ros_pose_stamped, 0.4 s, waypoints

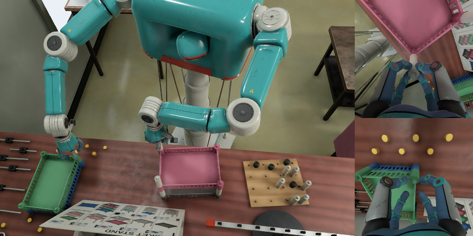R 553 -343 125, 11 -4 -99, 45 89 2, 35, tips 0 -24 123, 24 0 123, 0 24 123, -24 0 123. L 400 7 231, 1 -1 -100, 86 52 0, 14, tips 0 13 121, 14 0 121, 0 -14 122, -13 0 121. Base. Camera 788 326 1168, -46 -27 -85, -42 91 -6
right_pose: {position: {x: 0.5526, y: -0.3434, z: 0.1251}, orientation: {x: 0.231, y: 0.971, z: -0.006, w: 0.059}}
right_gripper: {position: 0.0350}
right_thumb: {thumb_x: 0.0000, thumb_y: -0.0243, thumb_z: 0.1229}
right_index: {index_x: 0.0244, index_y: 0.0000, index_z: 0.1233}
right_middle: {middle_x: 0.0000, middle_y: 0.0241, middle_z: 0.1226}
right_ring: {ring_x: -0.0240, ring_y: 0.0000, ring_z: 0.1235}
left_pose: {position: {x: 0.3998, y: 0.0070, z: 0.2315}, orientation: {x: 0.492, y: 0.870, z: -0.001, w: 0.005}}
left_gripper: {position: 0.0136}
left_thumb: {thumb_x: 0.0000, thumb_y: 0.0131, thumb_z: 0.1213}
left_index: {index_x: 0.0136, index_y: 0.0000, index_z: 0.1211}
left_middle: {middle_x: 0.0000, middle_y: -0.0139, middle_z: 0.1215}
left_ring: {ring_x: -0.0135, ring_y: 0.0000, ring_z: 0.1209}
base: {forward: 0.0000, left: 0.0000, turn_left: 0.000}

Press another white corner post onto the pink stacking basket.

right_pose: {position: {x: 0.5539, y: -0.3442, z: 0.1240}, orientation: {x: 0.226, y: 0.972, z: -0.006, w: 0.059}}
right_gripper: {position: 0.0351}
right_thumb: {thumb_x: 0.0000, thumb_y: -0.0237, thumb_z: 0.1229}
right_index: {index_x: 0.0240, index_y: 0.0000, index_z: 0.1225}
right_middle: {middle_x: 0.0000, middle_y: 0.0237, middle_z: 0.1229}
right_ring: {ring_x: -0.0239, ring_y: 0.0000, ring_z: 0.1235}
left_pose: {position: {x: 0.3994, y: 0.0074, z: 0.2361}, orientation: {x: 0.494, y: 0.869, z: 0.001, w: 0.002}}
left_gripper: {position: 0.0000}
left_thumb: {thumb_x: 0.0000, thumb_y: -0.0178, thumb_z: 0.0952}
left_index: {index_x: -0.0273, index_y: 0.0000, index_z: 0.0801}
left_middle: {middle_x: 0.0000, middle_y: 0.0272, middle_z: 0.0786}
left_ring: {ring_x: 0.0264, ring_y: 0.0000, ring_z: 0.0813}
base: {forward: -0.0009, left: 0.0000, turn_left: 0.000}
